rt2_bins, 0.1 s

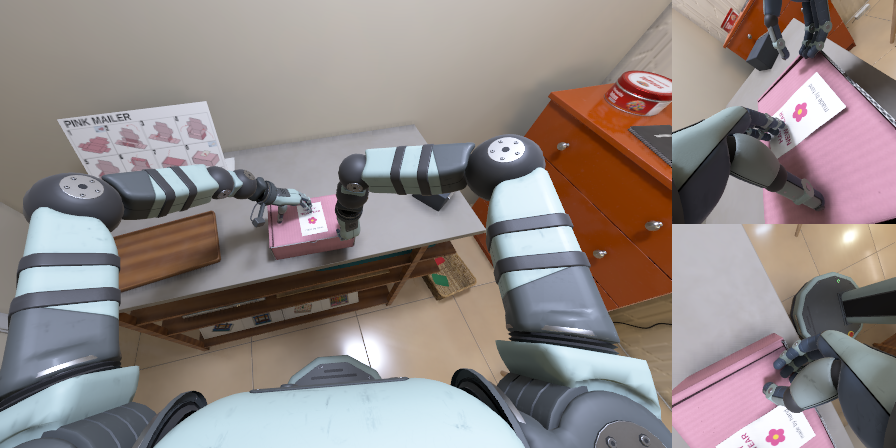R 525 -56 906, 66 25 -71, -66 -25 -71, 18, tips 13 26 103, 18 56 105, 3 56 105, -11 57 102. L 573 88 890, 3 -4 -100, -36 93 -5, 81, tips 12 9 104, 18 -88 105, 4 -89 106, -10 -90 102. Base. Head -4 56. Camera 124 -5 1496, 56 -4 -83, -7 -100 0

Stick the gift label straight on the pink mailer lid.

0 128 128 127 128 128 128 185 128 128 128 128 128 128 128 128 128 128 128 128 128 128 128 128 128 128 32 128 128 128 128 128 128 128 128 128 128 128 128 128 128 128 128 128
